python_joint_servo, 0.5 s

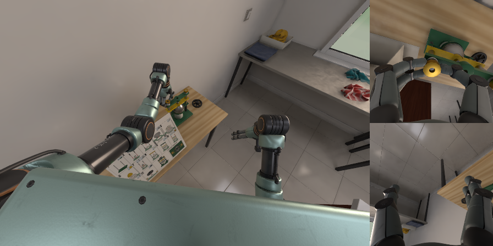R joints 0 7 127 1 -110 -89, 436 -285 263, 27 -11 -96, 1 99 -11, 126, tips 0 -75 146, 12 74 147, -12 74 147. L joints 46 -6 54 -4 -100 159, 638 182 236, 0 0 -100, 91 -42 0, 22, tips 0 22 130, 12 -16 130, -12 -17 130. Torso joints 895. Base. Camera 123 8 842, 53 6 -85, 12 -99 0
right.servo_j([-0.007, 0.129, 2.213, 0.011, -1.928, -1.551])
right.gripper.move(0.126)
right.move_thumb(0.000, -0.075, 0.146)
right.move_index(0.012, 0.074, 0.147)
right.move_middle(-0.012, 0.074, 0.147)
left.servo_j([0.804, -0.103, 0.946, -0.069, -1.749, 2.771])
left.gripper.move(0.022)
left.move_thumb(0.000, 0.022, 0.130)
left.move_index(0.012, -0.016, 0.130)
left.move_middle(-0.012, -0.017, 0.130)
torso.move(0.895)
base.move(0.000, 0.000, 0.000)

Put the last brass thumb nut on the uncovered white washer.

right.servo_j([-0.007, 0.128, 2.213, 0.010, -1.928, -1.551])
left.servo_j([0.814, -0.101, 0.927, -0.069, -1.745, 1.970])
left.gripper.move(0.006)
left.move_thumb(0.000, 0.014, 0.126)
left.move_index(0.012, -0.010, 0.128)
left.move_middle(-0.012, -0.010, 0.127)
